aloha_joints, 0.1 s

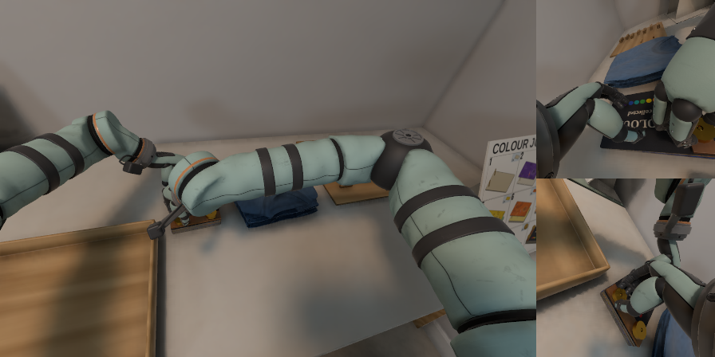R joints 100 49 -81 108 74 -79 97, 574 -35 36, 1 0 -100, 96 29 0, 15, tips 9 25 104, 19 53 105, 4 52 105. L joints 103 20 -82 33 -63 68 124, 659 -62 29, -31 -20 -93, -46 89 -4, 50, tips 16 -9 104, 18 -73 105, 5 -71 103. Torso joints 110. Base. Head -24 26. Camera 242 -38 453, 64 -37 -68, -39 -91 13
[1.798, 0.356, -1.437, 0.584, -1.099, 1.194, 2.167, 0.62, 0.016, -0.009, 0.104, 0.018, -0.073, 0.105, 0.005, -0.071, 0.103, 1.746, 0.860, -1.409, 1.890, 1.297, -1.384, 1.688, 0.19, 0.009, 0.025, 0.104, 0.019, 0.053, 0.105, 0.004, 0.052, 0.105, 0.110, 0.000, 0.000, 0.000, -0.420, 0.455]

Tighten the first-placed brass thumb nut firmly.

[1.780, 0.337, -1.438, 0.561, -1.099, 1.191, 2.153, 0.68, 0.013, -0.007, 0.105, 0.018, -0.073, 0.105, 0.004, -0.073, 0.105, 1.770, 0.830, -1.425, 1.879, 1.323, -1.484, 1.853, 0.01, 0.020, 0.049, 0.095, 0.017, 0.040, 0.099, 0.004, 0.046, 0.102, 0.108, 0.000, 0.000, 0.000, -0.421, 0.454]
